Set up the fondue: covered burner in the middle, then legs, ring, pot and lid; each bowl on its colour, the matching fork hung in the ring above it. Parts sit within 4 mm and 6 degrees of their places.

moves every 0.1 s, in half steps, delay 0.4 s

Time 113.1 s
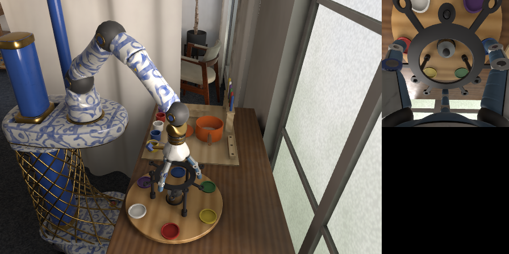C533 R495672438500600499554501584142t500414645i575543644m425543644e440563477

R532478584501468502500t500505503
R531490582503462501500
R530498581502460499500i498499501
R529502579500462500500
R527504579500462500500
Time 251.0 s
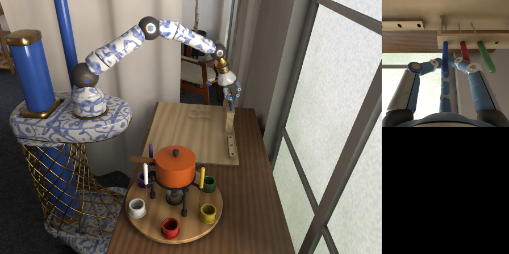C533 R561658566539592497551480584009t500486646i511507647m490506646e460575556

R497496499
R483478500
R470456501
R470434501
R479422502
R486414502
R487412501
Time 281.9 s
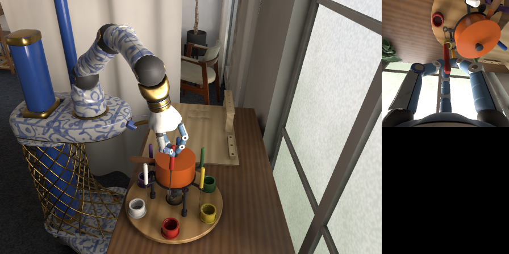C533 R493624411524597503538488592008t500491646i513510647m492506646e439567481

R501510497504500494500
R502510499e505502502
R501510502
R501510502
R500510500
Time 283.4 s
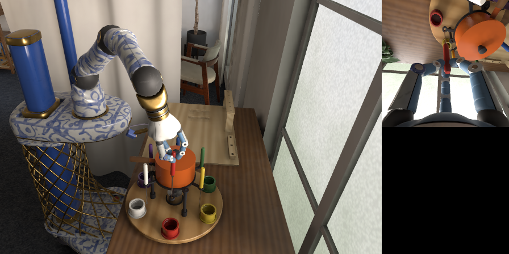C533 R494630411528596505537484591008t500491646i513510647m491506646e440567480

R500534500
R500546500
R500552500
R498554501t499512494
R498552501
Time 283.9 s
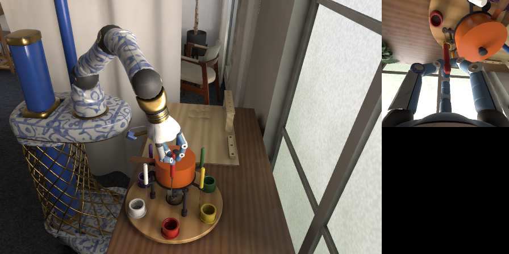C533 R494634411528596505537484591008t500491646i513510647m491506646e440568480

R499552498
R499548498
R500540500
R498526501
R500512500
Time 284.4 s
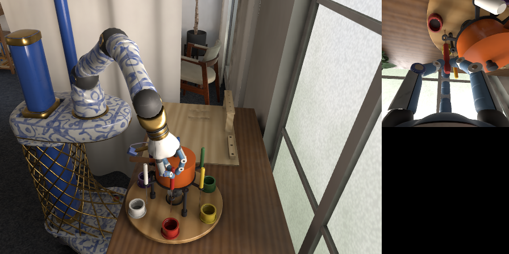C533 R493648411528596505537484591008t500491646i513510647m491506646e442570479

R500504500
hold
hold
Rt499509495i487490492m507497496
Rt500503499i495496498m503499499
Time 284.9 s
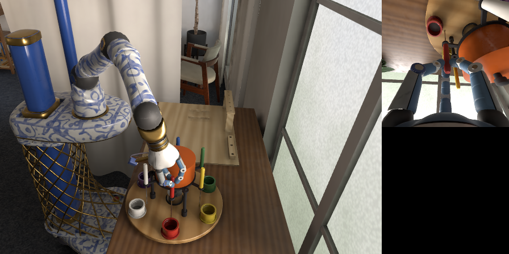C533 R493654410528596505537484591008t500491646i513510647m491506646e442572478

Rt500499500i501500500m499500500
Rt500499500i501501500m499501500
Rt500498500i501501500m498501500
Rt500498499i501501499
Rt500497500i502501500m498501500
Ri502501500m498501500
R500496500t500496500i502500500m497501500
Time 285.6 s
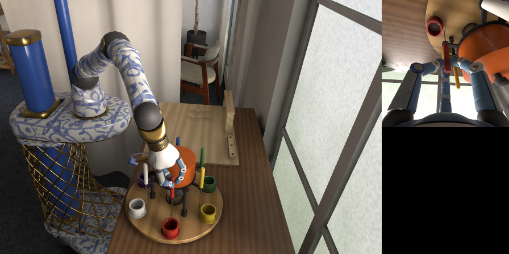C533 R493654411528596505537484591013t500488647i515511647m490507646e442572478

R500474500t500491500i506502499m492504500
R496448500t500486500i510504499m488506500e495486509
R479426502t500483500i514507500m484508500e486474514
R460416503t500484500i514507500m485508500e474462517
R441414504i509504500e464454517
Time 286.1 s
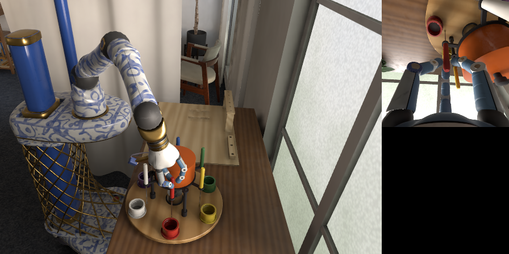C533 R494652410528596505537484591021t500483646i518512647m486509646e442571478

R432420504i503501500e460456518
R439436503e466466516
R454454504e476476510
R475474502
hold
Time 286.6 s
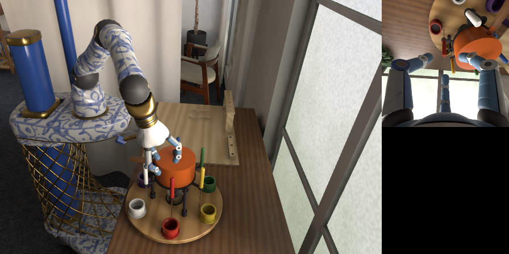C533 R482631411528596505538485591059t500463647i533519646m468518646e435561483

R500500500
hold
hold
hold
hold
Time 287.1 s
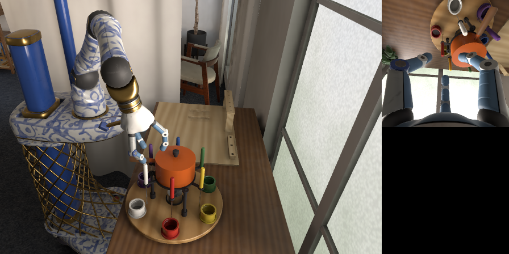C533 R476625412528596505537485591059t500462647i533519647m467519646e431558485

R501502502
hold
hold
hold
hold
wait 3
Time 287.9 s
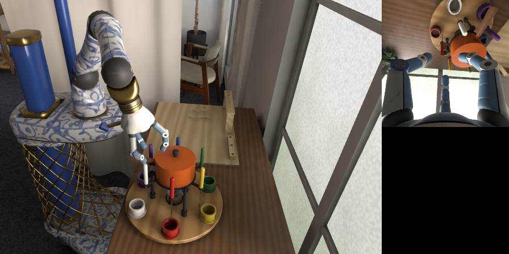C533 R476626412528596505537484591059t500462647i533519647m467519646e431558485

hold
hold
hold
hold
hold
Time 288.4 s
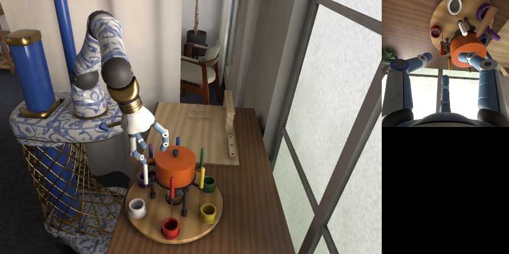C533 R476625412528596505537484591059t500462647i533519647m467519646e431558485

done
